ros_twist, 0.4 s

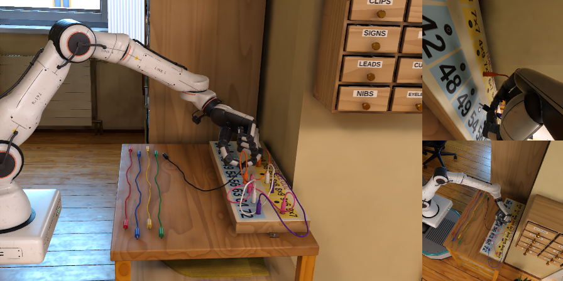R 726 109 844, 2 -72 -70, 100 3 0, 0, tips 26 54 155, 26 79 157, 9 64 89, -14 61 79, -31 60 72. Base. Camera 454 -1250 1438, 12 93 -35, 99 -11 5

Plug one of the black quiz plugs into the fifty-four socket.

twist: {linear: {x: 0.017, y: -0.070, z: 0.003}, angular: {x: -0.22, y: -0.02, z: 0.33}}
gripper: {position: 0.000}
thumb: {thumb_x: -0.004, thumb_y: -0.011, thumb_z: 0.006}
index: {index_x: -0.002, index_y: 0.011, index_z: 0.006}
middle: {middle_x: 0.000, middle_y: 0.000, middle_z: 0.000}
ring: {ring_x: 0.000, ring_y: 0.000, ring_z: 0.000}
little: {little_x: 0.000, little_y: 0.000, little_z: 0.000}
cmd_vel: {linear: {x: 0.000, y: 0.000}, angular: {z: 0.000}}
